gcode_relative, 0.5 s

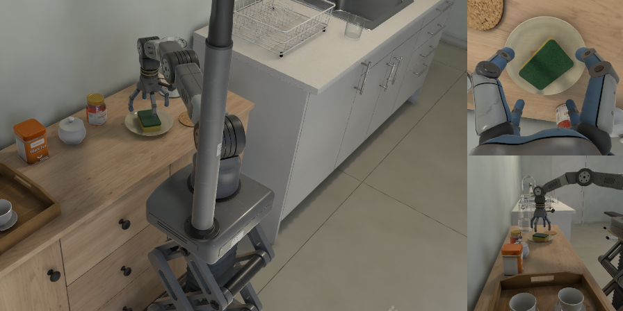R 500 -240 85, 0 0 -100, 51 86 0, 111, tips 0 -62 123, 62 0 123, 0 62 123, -62 0 123. Camera -599 887 1151, 42 -66 -62, -79 -61 10

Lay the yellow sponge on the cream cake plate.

G91 G1 X0.0 Y-0.3 Z69.0 A0.0 B0.0 C0.0 S110.4
